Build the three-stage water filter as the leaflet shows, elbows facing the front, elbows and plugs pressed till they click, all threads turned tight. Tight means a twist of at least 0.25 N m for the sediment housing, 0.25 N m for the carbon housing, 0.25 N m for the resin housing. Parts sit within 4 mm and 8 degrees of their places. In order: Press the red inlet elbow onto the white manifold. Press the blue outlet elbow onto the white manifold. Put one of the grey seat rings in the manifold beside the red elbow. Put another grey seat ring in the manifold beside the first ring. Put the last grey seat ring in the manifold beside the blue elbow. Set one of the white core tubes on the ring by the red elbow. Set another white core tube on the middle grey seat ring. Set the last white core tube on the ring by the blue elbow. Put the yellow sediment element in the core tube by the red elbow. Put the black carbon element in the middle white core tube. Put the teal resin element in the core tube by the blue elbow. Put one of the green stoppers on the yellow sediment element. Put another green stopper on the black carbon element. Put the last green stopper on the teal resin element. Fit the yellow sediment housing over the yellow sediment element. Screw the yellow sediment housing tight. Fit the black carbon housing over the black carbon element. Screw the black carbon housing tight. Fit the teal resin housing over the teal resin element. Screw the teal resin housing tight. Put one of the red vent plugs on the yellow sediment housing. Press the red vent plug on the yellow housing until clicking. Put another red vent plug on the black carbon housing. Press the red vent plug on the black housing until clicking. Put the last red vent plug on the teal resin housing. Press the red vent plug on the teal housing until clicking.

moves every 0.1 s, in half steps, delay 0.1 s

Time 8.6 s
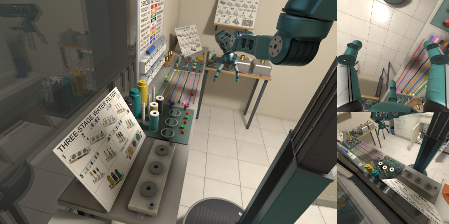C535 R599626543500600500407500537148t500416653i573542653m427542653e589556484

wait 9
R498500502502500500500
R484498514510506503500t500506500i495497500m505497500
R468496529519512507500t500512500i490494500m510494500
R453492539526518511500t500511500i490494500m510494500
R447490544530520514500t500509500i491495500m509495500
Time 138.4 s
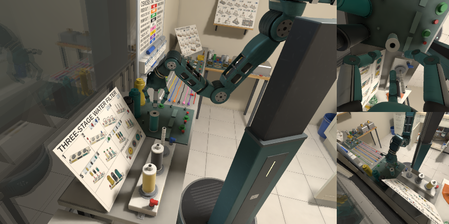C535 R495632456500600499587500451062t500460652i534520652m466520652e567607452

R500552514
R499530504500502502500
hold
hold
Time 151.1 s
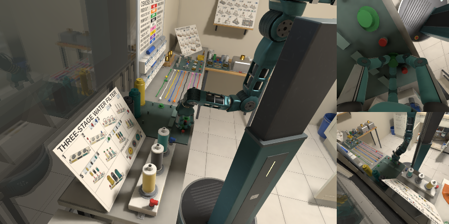C535 R534671466500600500525500403016t500485650i514508650m486508650e604617455

hold
R500496500
R500484500
R500466500
R499444494500496500500
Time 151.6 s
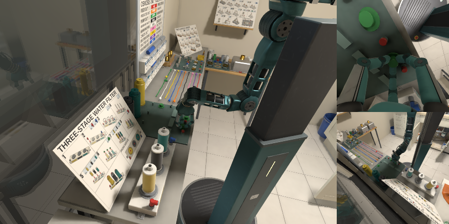C535 R534669466500600500525500403016t500485650i514508650m486508650e604617455

R496428488500492500500
R491412475500486500500
R484406460500480500500
R478408442500472500500
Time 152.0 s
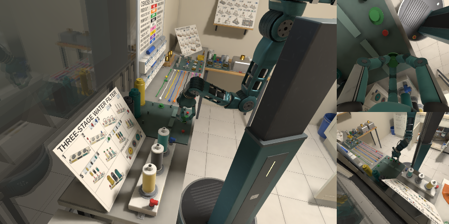C535 R533654462500600500532500405016t500485650i514508650m486508650e602617455

R474418431500466498500
R471430423500462498500
R469442419498460500500
R468452416498460500500
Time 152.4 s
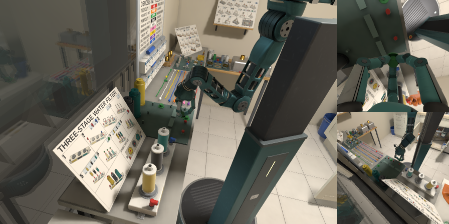C535 R528638448500600501554501416016t500485650i514508650m486508650e592616451

R468458412498462500500
R467464406500462500500
R464470402500460500500
R462474398498460500500
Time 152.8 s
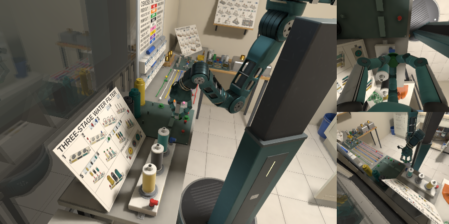C535 R521629430500600501575501434016t500485650i514508650m486508650e582613443

R462476396498462500500
R462476396498464500500
R462478396498466500500
R462478396498466500500
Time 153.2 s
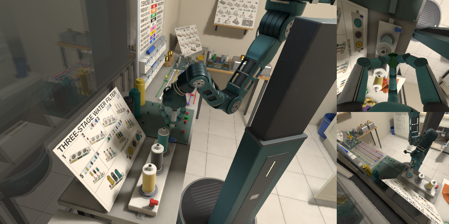C535 R513624408500600500590500456016t500485650i514508650m486508650e574607432

R462480396498468500500
R462482396498470500500
R461486394498472500500
R461492392498472502500
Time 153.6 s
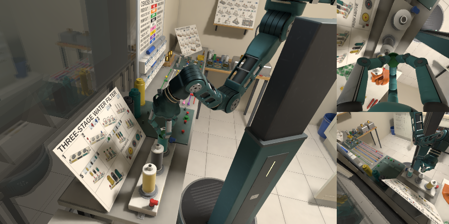C535 R506621387501600500597499477016t500485650i514508650m486508650e566598421

R462500396498472502500
R465514406498476502500
R471526421498482500500
R481536450498488500500
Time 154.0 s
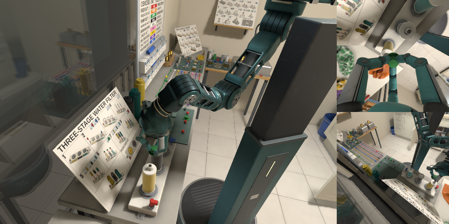C535 R498622366500600500600500495016t500485650i514508650m486508650e561587410

R489538477
R497528494
R500512500
hold
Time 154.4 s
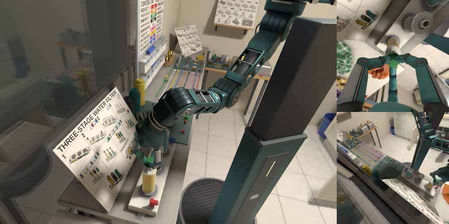C535 R496628361500600500600500499016t500485650i514508650m486508650e559584407

hold
R500506502t500538470
R499510504
R501514504
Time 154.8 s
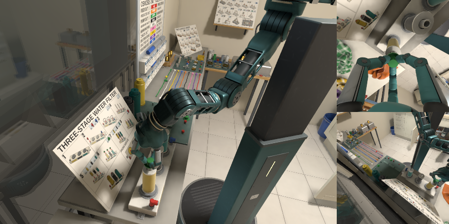C535 R496628361500600499600500499016t500485650i514508650m486508650e560584407

R500516502
R500518500
R500518500
R500518500
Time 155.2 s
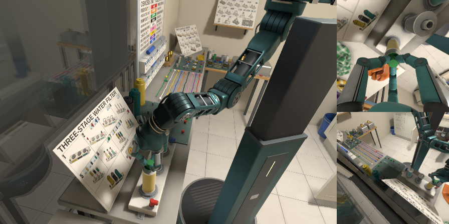C535 R496632362500600500600500499016t500485650i514508650m486508650e560585408

R500518500
hold
hold
hold
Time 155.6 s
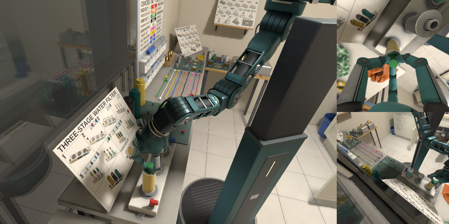C535 R496635362500600499600500499016t500485650i514508650m486508650e560585408

R500500500
Rt500530479i463479466m538479465
Rt500511494i485491491m515491491
Rt500499500i500500501m500500501
Rt500499500i501500500m499500500
Rt500499500i501501500m499501500
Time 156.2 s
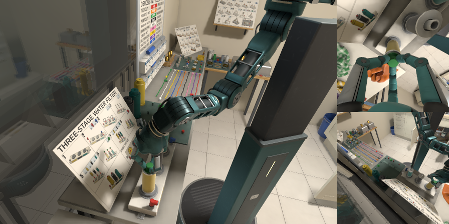C535 R496635362500600499600500499019t500482651i516509651m484509651e560585408

Rt500499499i501501499m499501499
Rt500495500i504502500m496502500
Rt500492501i506504501m494504501
Rt500493502i508504502m492504502
Ri507504502m493504502
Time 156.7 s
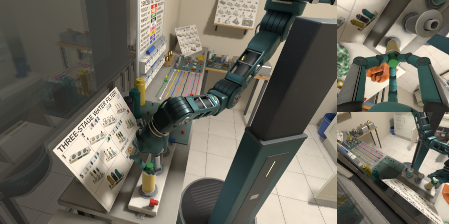C535 R496635362500600499600500499028t500477651i519511651m481511651e560585408

R500496500i503502501m497501501
R500480500i500500501
R501462504i498499500m502499500
R502450526500502500500t500504499i494496498m507496498
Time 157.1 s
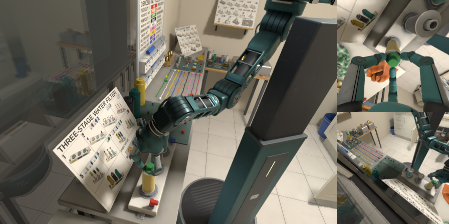C535 R496633362500600500600500499039t500473652i525514653m475514653e560585408

R503450554500506500500t500501500i499499500m502499500
R503464584500510500500
R506478604502512500500t500498501m498501501
R506492614502516500500
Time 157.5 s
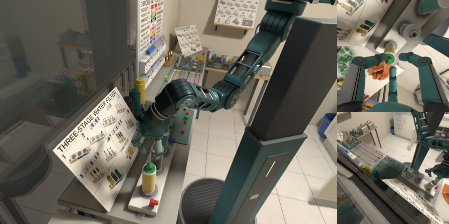C535 R497624371499600499600500495034t500475652i522513652m479512652e561589413

R506500614500516498500
R506506614500518498500
R505508612502518500500
R505510612502520500500
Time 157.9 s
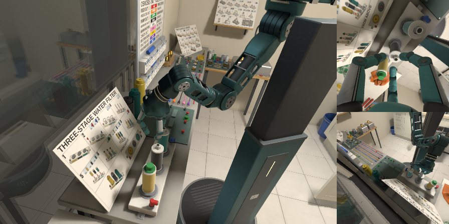C535 R498623392500600499599500486036t500474653i523513653m478513653e563598425

R505512612502520500500
R506512614502522498500
R506512614502522500500
R506512614502524500500
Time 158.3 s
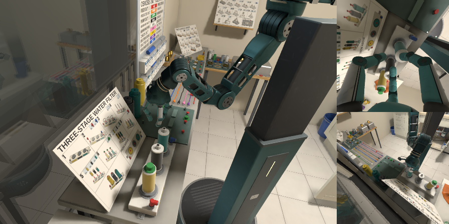C535 R499626418500600499595500470036t500474653i523513653m478513653e566604436

R505512612502524500500
R505512612500526500500
R505512612500526500500
R505512612500526500500
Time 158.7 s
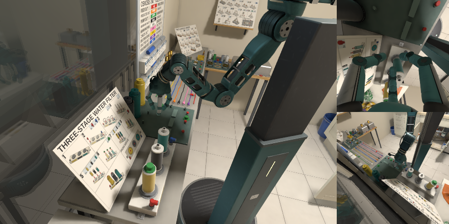C535 R500628441500600500589500454036t500474653i523513653m478513653e569608446

R505512612502526500500
R505512612502526500500
R505512612502526500500
R505516612502526500500
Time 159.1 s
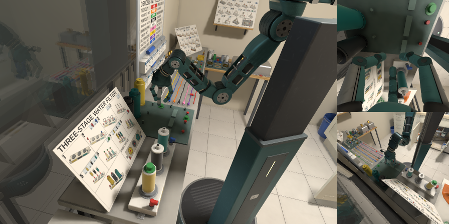C535 R501630464500600499579500438036t500474653i523513653m478513653e570609455

R505518610502524500500
R505524610500524500500
R505528608500524500500
R504538606502522500500
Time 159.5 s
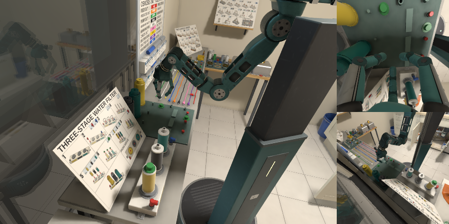C535 R502634487500600499567499425036t500474653i523513653m478513653e570609463

R504548600502520502500
R505562592502518502500
R503572580502516502500
R502582560502512500500
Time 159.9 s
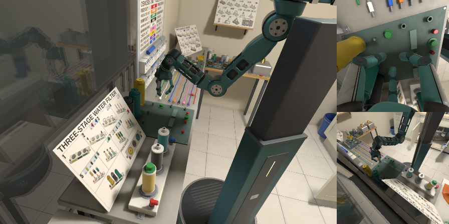C535 R503644508500600499555500416036t500474653i523513653m478513653e571608470

R501582540500508500500
R501570520
R499552508
R500530502502500502500
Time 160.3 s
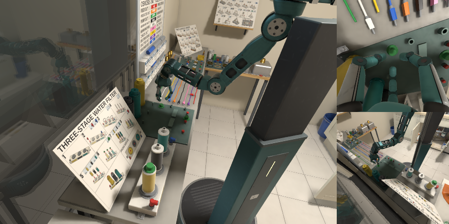C535 R503658517501600499550499413036t500474653i523513653m478513653e571607473

hold
hold
hold
R500516498
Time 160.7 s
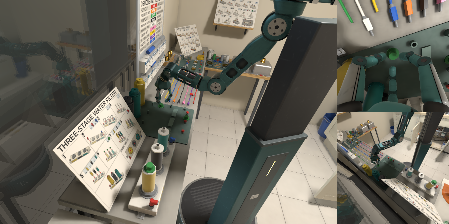C535 R503664518500600500549500413036t500474653i523513653m478513653e571607473

R500534498
R500540500
R500532500
R500518500
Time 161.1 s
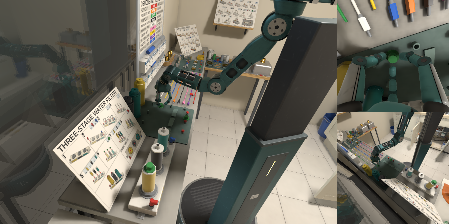C535 R503669517500600500549500413036t500474653i523513653m478513653e571607473

hold
hold
Rt500503500i497498500m503498500
Rt500509500i492496500m507496500
Rt500505498i494496497m506496497
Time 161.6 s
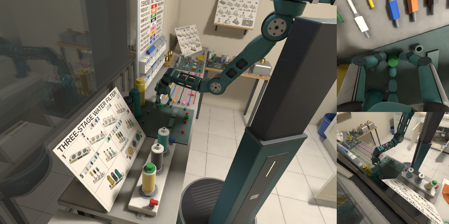C535 R503671517500600500549500413035t500474653i522513653m478513653e571607473

Rt500520490i475486485m525486485
Rt500503500i497498500m503498500
Rt500508497i490494496m510494496
Rt500525486i470483478m530483478
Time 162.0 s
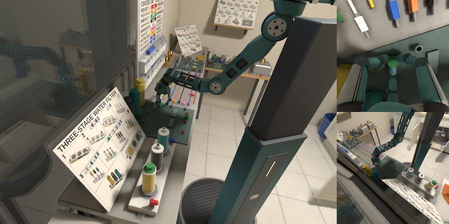C535 R503671517500600500549500413019t500482651i515509650m485509650e571607473

Rt500539469i456475451m544475451
Rt500540467i455474448m545474448
Rm544475449
Ri456475450m544475450
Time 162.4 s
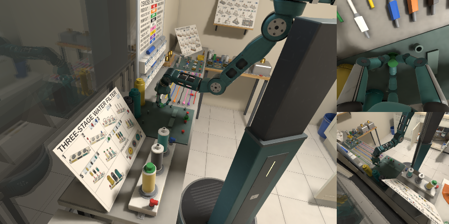C535 R503671517500600500549500413016t500484650i514508650m486508650e571607473

Rt500538469
hold
R500498500
R500484500
R500466500
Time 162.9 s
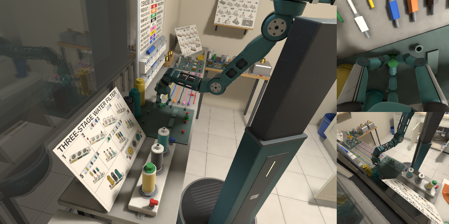C535 R503671517500600500549500413016t500484650i514508650m486508650e571607473

R501444496
R500428488500498500500
R500412470500494500500
R500406454500492498500
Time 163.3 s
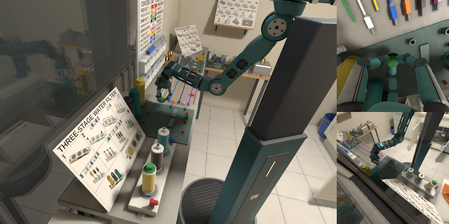C535 R503659516499600500550501413016t500484650i514508650m486508650e572608472

R499412436500490498500
R499420421500486498500
R499434407498482498500
R499446401498480498500
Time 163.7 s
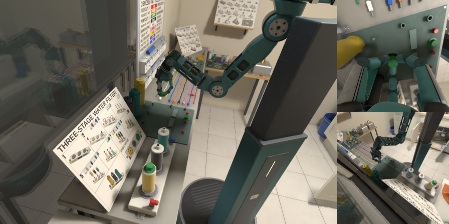C535 R503643504499600501556501417016t500484650i514508650m486508650e571608468

R500458395498478498500
R499466391500478500500
R499474389500476500500
R499480387498476498500
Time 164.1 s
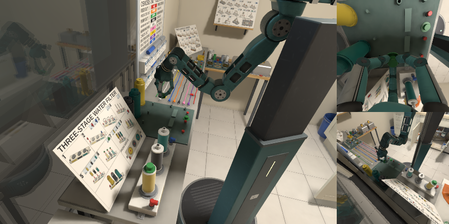C535 R503633480499600501569501428016t500484650i514508650m486508650e571609461

R499484387498474498500
R497484387498474500500
R499486387498474500500
R499486387498474500500
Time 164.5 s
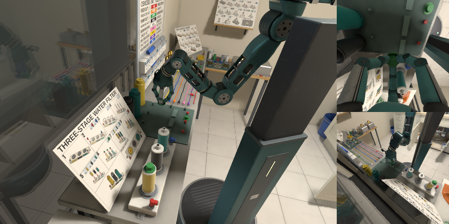C535 R503630460500600500580500440016t500484650i514508650m486508650e571609453

R499486387498474500500
R499486387498476500500
R499486387498476498500
R499488387500476498500
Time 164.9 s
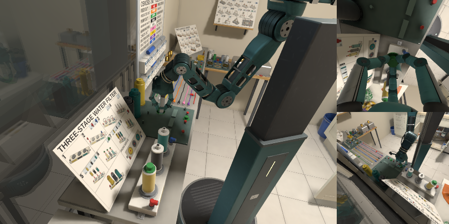C535 R502626434500600500590500457016t500484650i514508650m486508650e570608444

R499488387500476500500
R499490387498476500500
R499490387498478500500
R499494389498480500500
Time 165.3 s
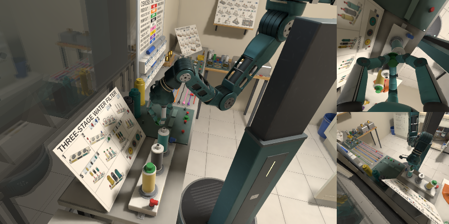C535 R502624411500600500596499473016t500484650i514508650m486508650e567604434

R500500395498482500500
R500508409498486500500
R499518436498490500500
R499524462498494500500
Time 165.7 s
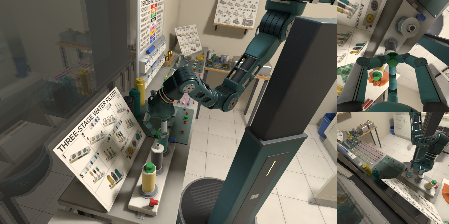C535 R502625392501600500599499483016t500484650i514508650m486508650e565599424

R500518486
hold
hold
hold
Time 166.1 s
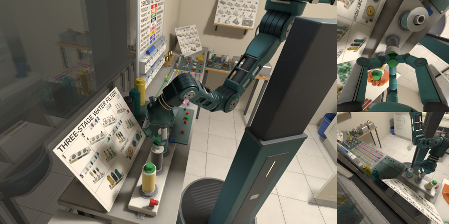C535 R502628387501600499599499486016t500484650i514508650m486508650e566599422

R500506500
R500512500
R500516502
R500516502
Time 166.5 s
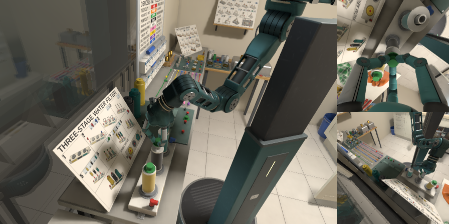C535 R502629387501600499599499486016t500484650i514508650m486508650e566599423

R500518500
R500518500
R500518500
R500516500
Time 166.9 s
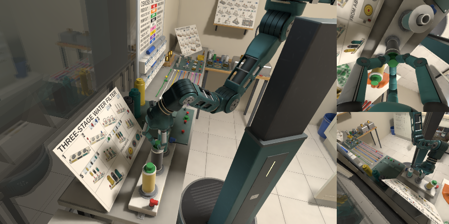C535 R502633388501600499599499486016t500484650i514508650m486508650e567600423

R500512500
hold
hold
hold
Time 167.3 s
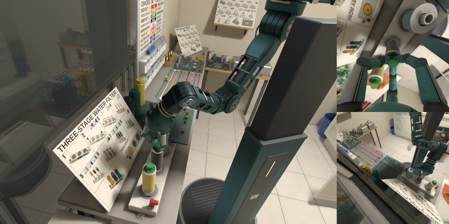C535 R502635387501600499599499486016t500484650i514508650m486508650e568601424

Rt500530479i462479465m538479465
Rt500511494i485491491m515492491
Rt500499500i500500501m500500501
Rt500499500i501500500m499500500
Rt500499500i501501500m499500500
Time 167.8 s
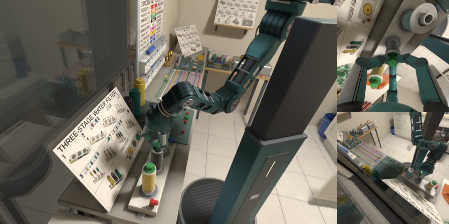C535 R502635387500600499599499486019t500481651i515509651m485509651e568601424

R500502500t500499499i501501499m499501499
Rt500496500i505503500m495503500
Rt500493501i508504501m493504501
Rt500493502i509505502m492505502
Ri509505503
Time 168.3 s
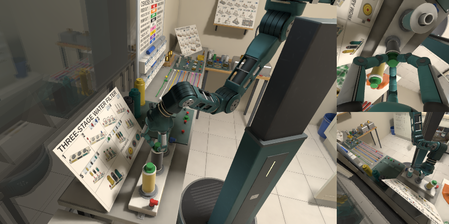C535 R502635387501600499599499486028t500477651i519511650m481511651e568601424

R500498500i507504503m498501501
R500484500i506504502
R503466504t500501500i501501501m502499500
R509450521500504502500t500503499i495497498m504498498
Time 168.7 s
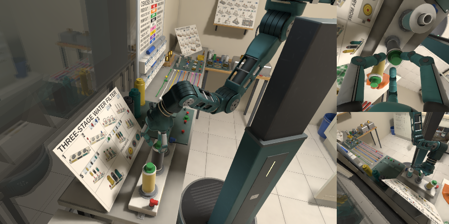C535 R502634388501600499599499486041t500473652i527515653m476514652e567600424

R518448544500508500500t500511496i484491494m513492494
R528460573500514500500t500500501i499499499m501500500
R535474592500518500500t500506498i492495497m508495497
R540488603502522500500t500494502i505503503m493504503
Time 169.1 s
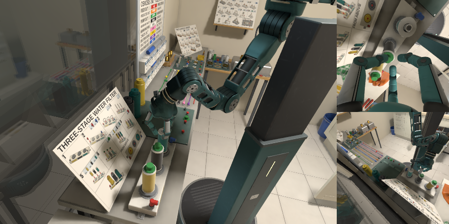C535 R505624395500600499598500481023t500479650i518510650m484509649e568602426

R540496603502524498500
R540502603502526498500
R540504603502526498500
R540506603502528500500
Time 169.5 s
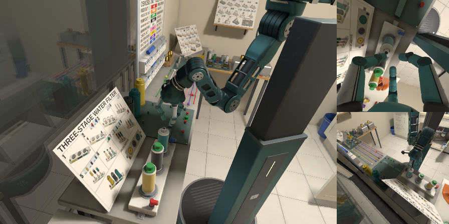C535 R512623414500600499594500467033t500475652i521512652m479512652e574608436

R540508603502530500500
R540510603502534500500
R540510603502534498500
R540512602502536498500
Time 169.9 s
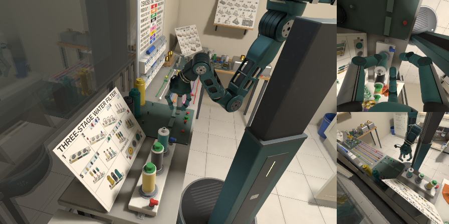C535 R522624438499600499584500446036t500473652i522513652m477513652e581613445

R540516600502538500500
R537520596502538500500
R537524592502538500500
R534532588502538500500
